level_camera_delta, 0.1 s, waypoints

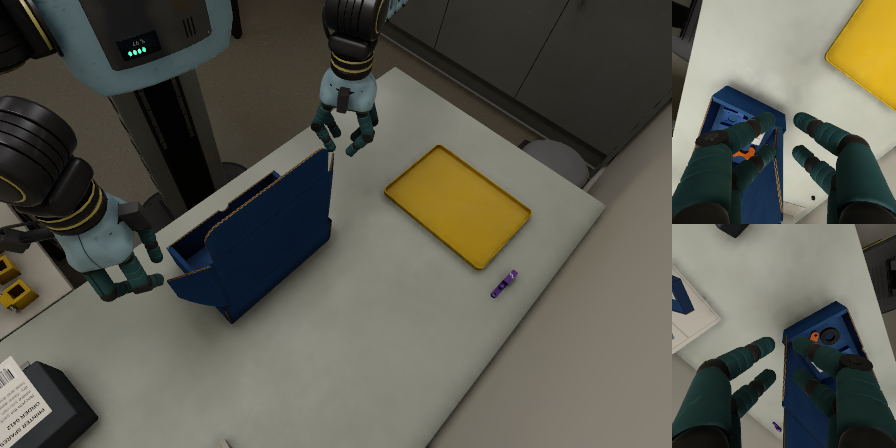R -218 496 218, 11 99 -2, -24 5 97, 15, tips 19 -16 131, 19 16 131, -19 17 131, -19 -16 131. L 44 535 485, -1 99 -11, 97 -2 -25, 16, tips 19 16 131, 19 -16 131, -19 -16 131, -19 16 131. Base. Camera 739, 5 86 51, 100 -6 0

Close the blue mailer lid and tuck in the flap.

R534425503489474499501t500500500i500500500m500501500r500500500 L529502491501533496500t500501500i500500500m500499500r500501500 B500500500
